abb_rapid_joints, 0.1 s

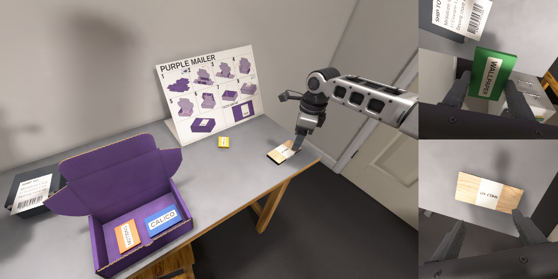R joints 71 49 -77 66 79 -84 -40, 531 -374 865, 0 -1 -100, 83 -56 0, 73. L joints 100 82 -102 109 83 -97 -39, 359 439 963, -9 19 -98, -91 -41 0, 53. Torso joints 422. Base. Camera 122 -12 1299, 72 -11 -69, -15 -99 0
T_ROB_R: MoveAbsJ [71.0,48.8,-77.2,65.6,79.1,-83.5,-39.5], vmax, fine, tool0;
T_ROB_R: g_MoveTo 73.2;
T_ROB_L: MoveAbsJ [99.9,81.7,-102.4,109.2,83.2,-96.6,-38.7], vmax, fine, tool0;
T_ROB_L: g_MoveTo 53.3;
Set_torso [421.6];
Set_base [0.0,0.0,0.0];

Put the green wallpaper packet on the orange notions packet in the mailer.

T_ROB_R: MoveAbsJ [71.0,48.9,-77.2,65.8,79.0,-83.5,-39.4], vmax, fine, tool0;
T_ROB_L: g_MoveTo 43.7;
Set_base [0.0,0.0,6.8];
